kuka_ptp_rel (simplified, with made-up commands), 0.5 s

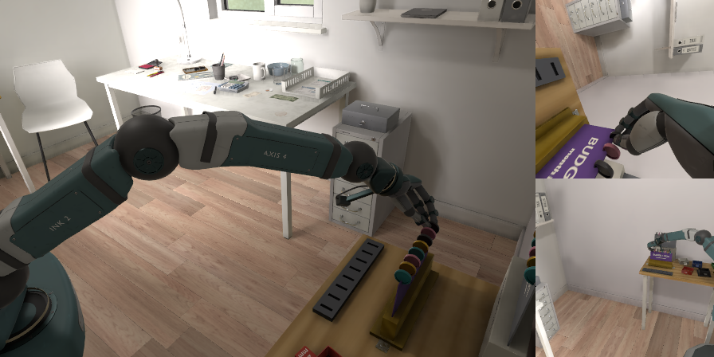R joints 21 53 58 16 -54, 801 -309 162, 22 -61 -76, 95 32 1, 0, tips 15 39 124, 22 54 125, 5 54 125. Torso joints 522. Base. Camera 193 -616 659, 48 70 -52, 80 -59 -5

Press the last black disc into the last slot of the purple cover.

PTP_REL {A1 -0.17, A2 -0.76, A3 0.68, A4 -0.52, A5 0.04}
GRIP(5.6)
SET_thumb({thumb_x -1.7, thumb_y -13.0, thumb_z 3.5})
SET_index({index_x 0.8, index_y 8.3, index_z 2.3})
SET_middle({middle_x 0.0, middle_y 6.1, middle_z 2.0})
